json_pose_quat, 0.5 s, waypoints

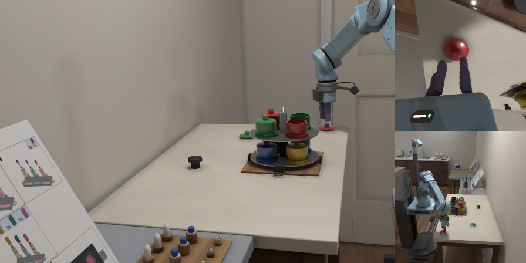R 367 -525 908, -1 0 -100, -50 87 0, 27. Base. Camera 265 1160 1287, 31 -92 -24, -95 -30 -6
{"arm": {"position": [0.367, -0.525, 0.908], "rotation": [0.003, 0.259, -0.966, -0.001], "gripper": 0.027}, "base": [0.000, 0.000, 0.000]}

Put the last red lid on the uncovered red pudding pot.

{"arm": {"position": [0.365, -0.526, 0.885]}}
